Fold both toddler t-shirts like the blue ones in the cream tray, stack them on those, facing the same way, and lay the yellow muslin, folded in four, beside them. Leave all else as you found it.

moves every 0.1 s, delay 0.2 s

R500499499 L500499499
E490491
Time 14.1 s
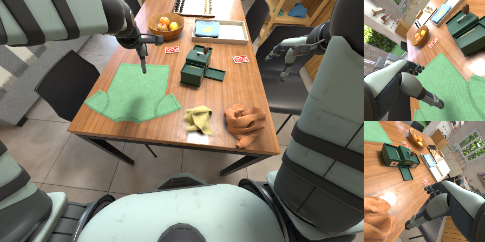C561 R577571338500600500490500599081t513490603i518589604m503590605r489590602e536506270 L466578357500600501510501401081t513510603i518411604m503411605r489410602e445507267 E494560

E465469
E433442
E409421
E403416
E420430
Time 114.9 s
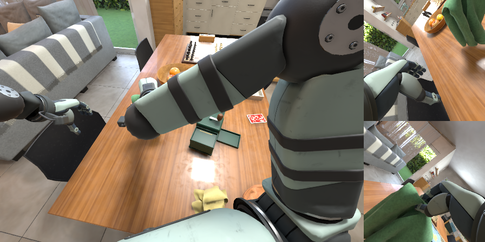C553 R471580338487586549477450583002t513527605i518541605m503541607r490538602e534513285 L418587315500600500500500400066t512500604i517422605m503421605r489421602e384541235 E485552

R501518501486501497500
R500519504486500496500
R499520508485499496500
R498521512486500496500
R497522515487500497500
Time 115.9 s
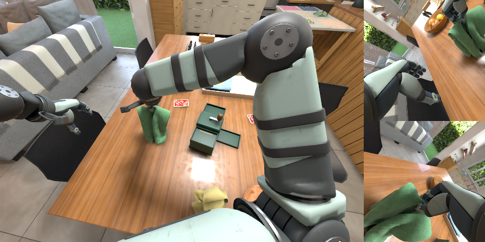C553 R469602347499600504474495597002t513526605i518540605m503541606r490538602e532526300 L418587315500600500500500400066t512500604i517422605m503421605r489421602e384541235 E485552

R495517520496500499500
R495517519497500499500
R496517519497500500500
R496518518497500500500
R496518518497500500500
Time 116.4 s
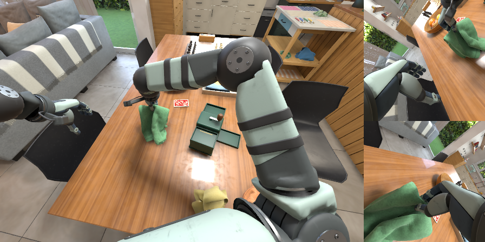C553 R466611357501600497474504597002t513526605i518540605m503540606r490538602e526535305 L418587315500600500500500400066t512500604i517422605m503421605r489421602e384541235 E485552

R496518517497500499500
R496517517
R496517517499499500500
R496518518498500500500
R496519518497500500500
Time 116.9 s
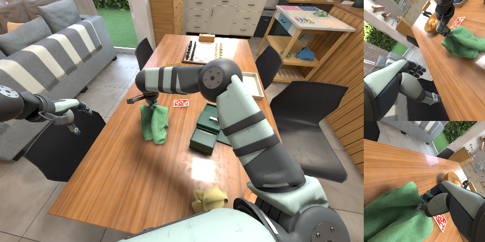C553 R463621367502600492474509596002t513526605i518540605m503540606r490538602e519546308 L418587315500600500500500400066t512500604i517422605m503421605r489421602e384541235 E485552

R496519517
R497517516498500499500
R498515514
R498511510499500500500
R499507507
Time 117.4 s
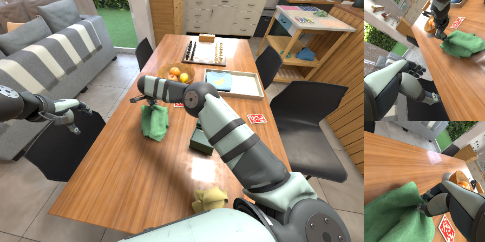C553 R461632377504599487474514596002t513526605i518540605m503540606r490538602e510563308 L418587315500600500500500400066t512500604i517422605m503421605r489421602e384541235 E485552

R500503503
hold
hold
hold
hold
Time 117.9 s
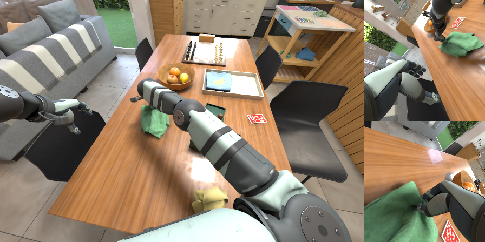C553 R460634380504599487474514596002t513526605i518540605m503540606r490538602e506570306 L418587315500600500500500400066t512500604i517422605m503421605r489421602e384541235 E485552

R503500498
hold
R503500498
hold
hold
hold
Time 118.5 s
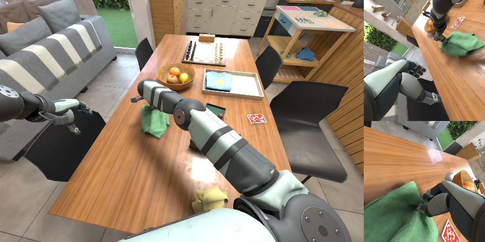C553 R460635380504599487475514596002t513526605i518540605m503540606r490538602e507569307 L418587315500600500500500400066t512500604i517422605m503421605r489421602e384541235 E485552

hold
R502499498t504536482i497481490m502490494r499502501
R502498498t502519493i499500499m500504499r499513502
R502497499t500496499i500519502m500519500r498522502
R502497499t500487500i500523501m500525501r500523500
R502497498t500482500i499521499m501521499r501517499
R502496498i499513498m502511498
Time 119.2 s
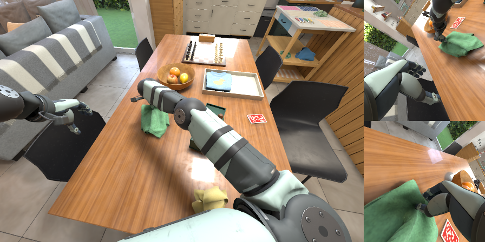C553 R460634380504599487475514596018t513525604i518555607m502555606r488557604e507569306 L418587315500600500500500400066t512500604i517422605m503421605r489421602e384541235 E485552

Rt500495500i500505499m501503499r501504499
R502497499i500501500e497506499
R502497498e497507498
R502497498t500501500i500499500e498504499
Re499502500
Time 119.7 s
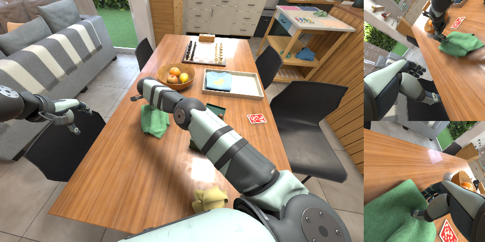C553 R460633380504599486475514596041t513512604i517566605m503566606r490566602e506569306 L418587315500600500500500400066t512500604i517422605m503421605r489421602e384541235 E485552

hold
hold
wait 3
R501498498
hold
hold
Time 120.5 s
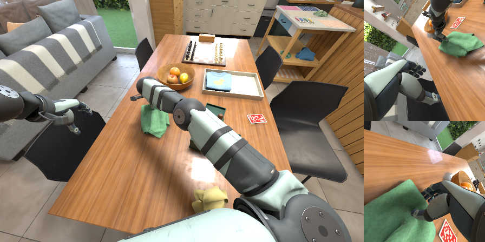C553 R460632380504599487475514596040t513513604i517565605m503566606r490566602e506569306 L418587315500600500500500400066t512500604i517422605m503421605r489421602e384541235 E485552

hold
R503491499504500501500
R504481499508500502500
R505469500511500503500
R506464500513499504500 L502499499
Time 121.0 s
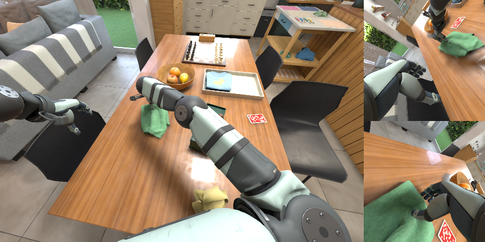C553 R460628380502600492475508596040t513513604i517565605m503566606r490566602e510563308 L418587315500600500500500400066t512500604i517422605m503421605r489421602e384541235 E485552

R507464500513500504500
R509467500511500503500
R514470501509501503500
R521471502508503502500
R529471503507505502500
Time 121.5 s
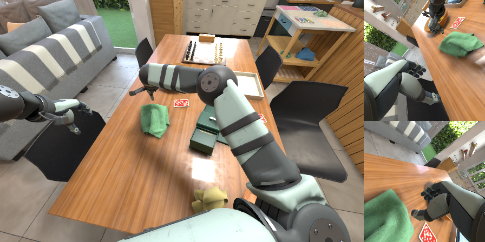C553 R464611382496599514475486596040t513513604i517565605m503566606r490566602e523545310 L418587315500600500500500400066t512500604i517422605m503421605r489421602e384541235 E485552

R535471503506505502500
R540472503506506502500
R543475503506507501500
R545477504506507500500
R546480504505507500500
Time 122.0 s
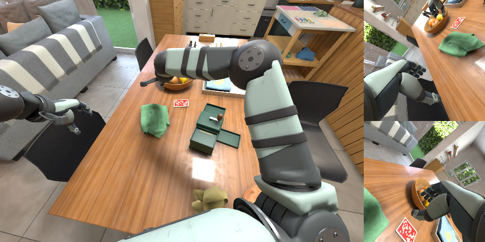C553 R482596384496596526485473595040t513513604i517565605m503566606r490566602e539533308 L418587315500600500500500400066t512500604i517422605m503421605r489421602e384541235 E485552

R546484504504506501500
R544488504504505501500
R543491504504505500500e530498497
R541494504503505500500
R541496504503504500500
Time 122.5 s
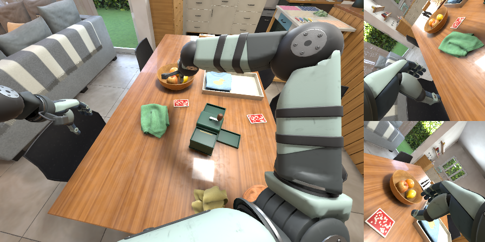C553 R505588387498594535496465594040t513513604i517565605m503566606r490566602e556527305 L418587315500600500500500400066t512500604i517422605m503421605r489421602e384541235 E485552

R543496504503503500500
R544496504503503500500
R544496505502504500500
R544497505502504500500
R544498505502503500500
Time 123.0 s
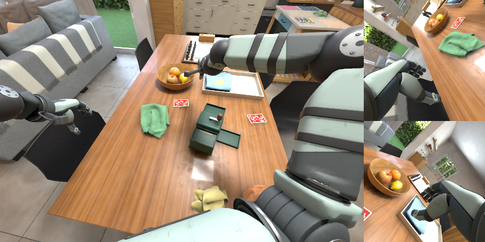C553 R530586390501592539503461592040t513513604i517565605m503566606r490566602e572528301 L418587315500600500500500400066t512500604i517422605m503421605r489421602e384541235 E485552

R543498504502503500500e529510493
R542498504502503500500
R541498505501503500500
R539499505501503500500
R537503505500503500500
